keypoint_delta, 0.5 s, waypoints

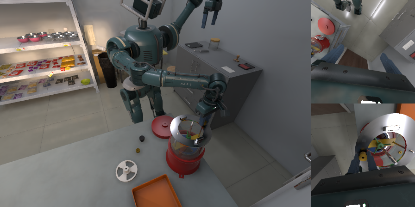R 230 496 440, 1 100 -1, -85 1 -52, 22. L 325 209 972, 0 100 0, 70 0 72, 110. Base. Camera 775, 1 66 75, 100 -1 0

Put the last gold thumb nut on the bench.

R500496499476500496523500508 L500499500 B500500500
